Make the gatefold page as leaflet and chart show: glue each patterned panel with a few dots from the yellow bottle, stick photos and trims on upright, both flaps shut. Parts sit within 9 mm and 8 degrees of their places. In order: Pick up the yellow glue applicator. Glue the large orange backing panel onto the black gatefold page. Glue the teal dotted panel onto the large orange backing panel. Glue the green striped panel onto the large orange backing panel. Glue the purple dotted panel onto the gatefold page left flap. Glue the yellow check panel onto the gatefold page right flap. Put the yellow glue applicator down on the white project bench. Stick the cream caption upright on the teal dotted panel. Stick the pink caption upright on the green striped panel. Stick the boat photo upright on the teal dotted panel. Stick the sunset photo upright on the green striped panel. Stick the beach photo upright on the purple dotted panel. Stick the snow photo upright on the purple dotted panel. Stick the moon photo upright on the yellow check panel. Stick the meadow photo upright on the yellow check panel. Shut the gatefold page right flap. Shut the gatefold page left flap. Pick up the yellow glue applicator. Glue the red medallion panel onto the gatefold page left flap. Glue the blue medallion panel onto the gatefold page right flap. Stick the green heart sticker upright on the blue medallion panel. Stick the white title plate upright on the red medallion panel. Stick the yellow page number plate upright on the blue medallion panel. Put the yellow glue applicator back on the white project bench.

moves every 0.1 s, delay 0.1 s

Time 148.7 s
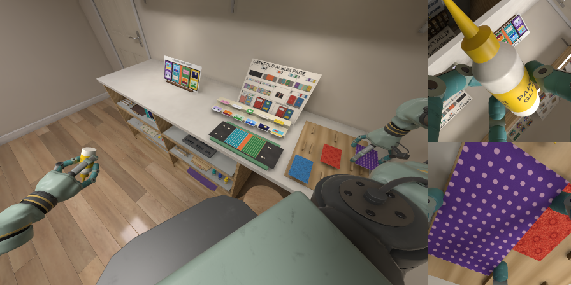C549 R667629345500600500417500556107t500434647i551531647m449530647e633547286 L393604318506530595404475513034t500535647i519491645m485488644e362573198 E471549

R445478520e501493498
R434484525
R432488526500501500500
R431492526
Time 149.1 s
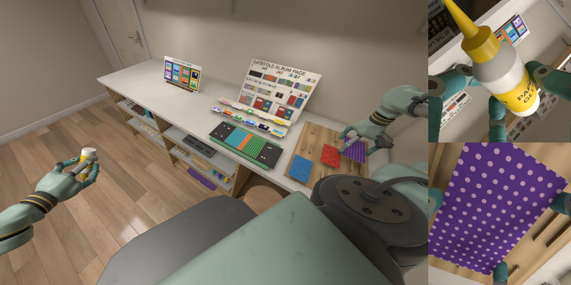C549 R647622353501600500417501556107t500434647i551531647m449530647e633545287 L393605318506529595404475513034t500535647i519491645m485488644e363574198 E471549

R430493526500501501500
R430494527
R430495526500501501500
R430496526500501500500
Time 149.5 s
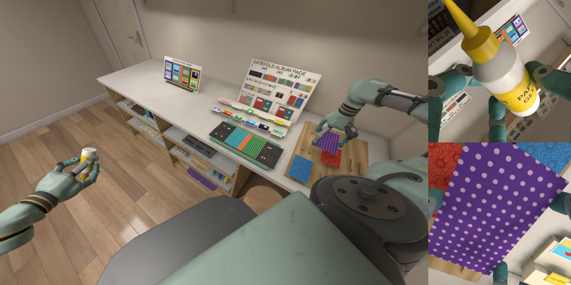C549 R622620363501600500418500557107t500434647i551531647m449530647e629547296 L394605318506530595404475514034t500535647i519491645m485488644e363574198 E471549

R430496526
R430497527
R430498527
R430499526500501501500
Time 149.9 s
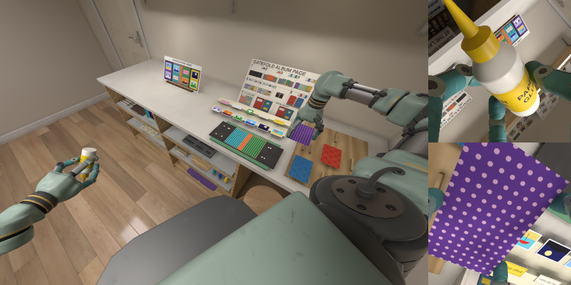C549 R596620373501600500418501558107t500434647i551531647m449530647e621553310 L394605318506530595404475513034t500535647i519491645m485488644e363574198 E471549

R430500526
R430500526e458516544
R430501526501501500500e453513544
R431501526e449511542
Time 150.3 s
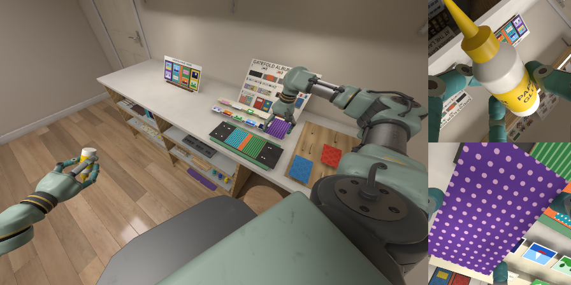C549 R571620383500600500419500559107t500434647i551531647m449530647e607559326 L394605317506530595404475513034t500535647i519491645m485488644e363574198 E471549

R431503526e444511540
R431504526e439510538
R431505526e435507535
R431508526501501500500e430509531
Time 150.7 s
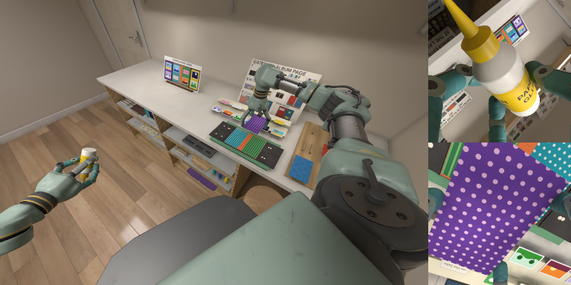C549 R545622393500600500419500559107t500434647i551531647m449530647e587563339 L394605317506529595404475513034t500535647i519491645m485488644e363574197 E471549

R432509526501501500500
R436513523
R444516521
R459520515
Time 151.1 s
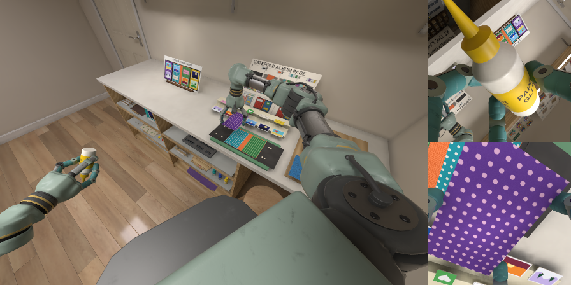C549 R521627403501600500420501560107t500434647i551531647m449530647e561566347 L394605317506530595404475513034t500535647i519491645m485488644e363574197 E471549

R474521509
R489514503
R497506500
R501500499
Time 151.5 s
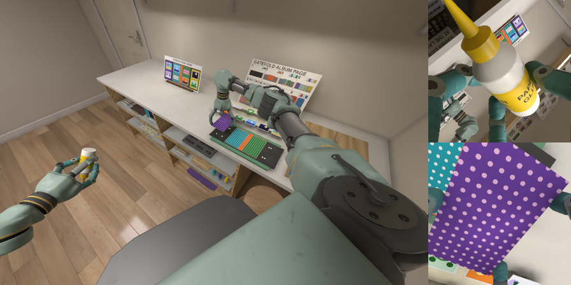C549 R512633406501600500420501560107t500434647i551531647m449530647e551569347 L394605317506529595404475513034t500535647i519491645m485488644e364573197 E471549

hold
hold
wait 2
R502499499
hold
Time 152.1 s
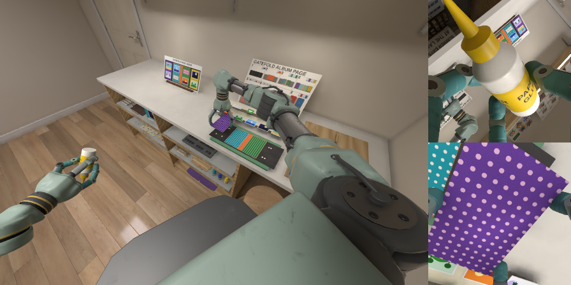C549 R512633407501600501420500560107t500434647i551531647m449530647e551569347 L394605317506529595404475513034t500535647i519491645m485488644e363573197 E471549

hold
hold
R500509496
R499519494
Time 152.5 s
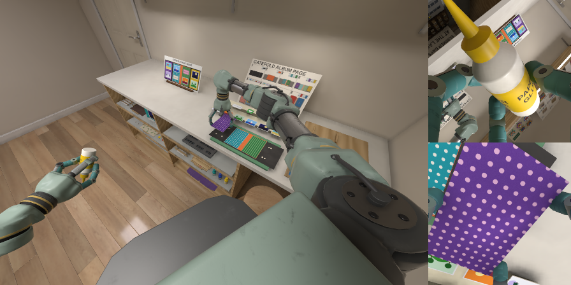C549 R512636406501600500420500560107t500434647i551531647m449530647e551569347 L394605317506529595404475513034t500535647i519491645m485488644e363574197 E471549

R498524493
R499519495
R500515497
R500511498
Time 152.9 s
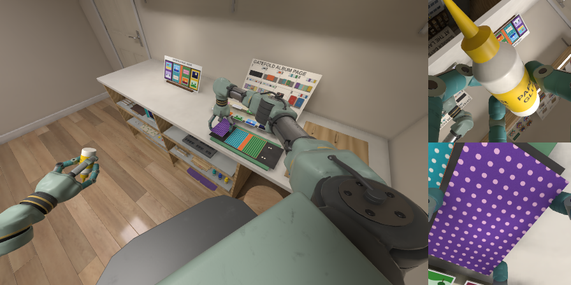C549 R511643405501600500420500560107t500434647i551531647m449530647e550574346 L394605317506529595404475513034t500535647i519491645m485488644e363573197 E471549

R500507498
hold
Rt500501500i501500500m499500500
Rt500498500i506502500m494502500
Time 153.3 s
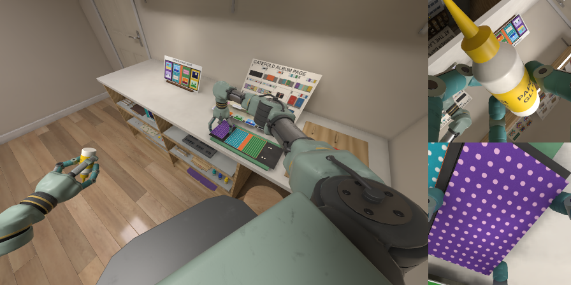C549 R511645405501600500420500560108t500434646i552531647m449530647e549575346 L394605317506529595404475513034t500535647i519491645m485488644e363573197 E471549

Rt500496500i509504500m491504500
Ri508504500m491504500
hold
Ri502501500
